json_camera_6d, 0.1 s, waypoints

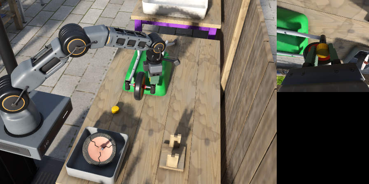R 69 -63 1308, 0 73 68, 17 67 -72, 34. Camera 1026, 1 -74 -68
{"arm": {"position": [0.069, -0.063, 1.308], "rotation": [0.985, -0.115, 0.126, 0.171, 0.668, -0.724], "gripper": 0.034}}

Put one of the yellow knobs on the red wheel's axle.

{"arm": {"position": [0.069, -0.050, 1.321], "rotation": [0.986, -0.112, 0.122, 0.165, 0.670, -0.724], "gripper": 0.024}}
